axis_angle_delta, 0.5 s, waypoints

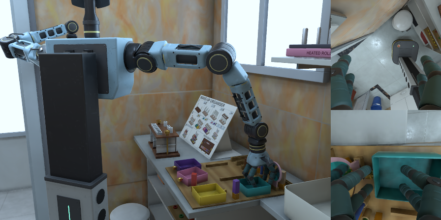R 169 -661 42, 9 -12 -99, -58 80 -15, 48, tips 18 -32 131, 19 32 131, -19 32 131, -19 -32 131. L 353 334 451, 0 0 -100, 0 -100 0, 112, tips 19 66 131, 19 -66 131, -19 -66 131, -19 66 131. Base. Camera -952 -696 568, 91 35 -21, 36 -93 -1

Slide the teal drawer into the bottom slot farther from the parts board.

right position: 0.0 0.0 -0.1; rotation: -0.95 0.19 0.24 0.1; gripper: 3.7; thumb: 0.0 0.6 0.0; index: 0.0 -0.5 0.0; middle: 0.0 -0.5 0.0; ring: 0.0 0.5 0.0
left position: 0.0 0.0 0.0
base: 0.0 0.0 0.0
